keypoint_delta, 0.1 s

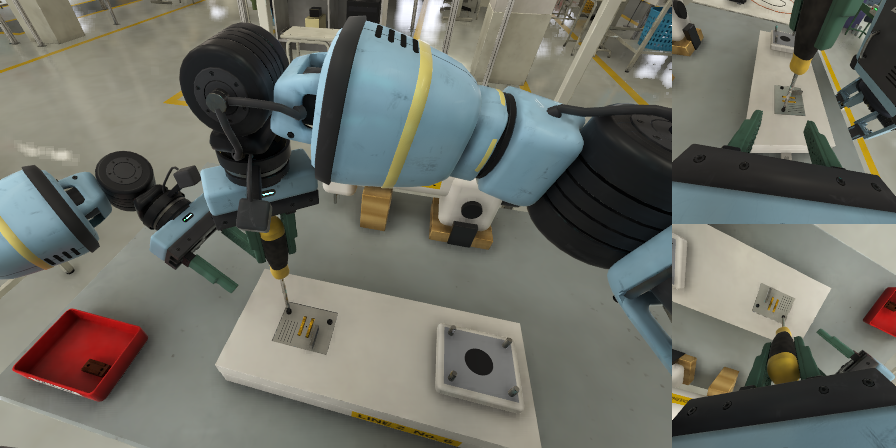R -79 305 267, 0 100 0, -92 0 -38, 29. L -145 391 300, 77 52 -35, -41 -1 -91, 59. Base. Head 6 45. Camera 528, 0 70 71, 100 0 0

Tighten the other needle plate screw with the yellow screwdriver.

R502503500473500481523500519 L500500500
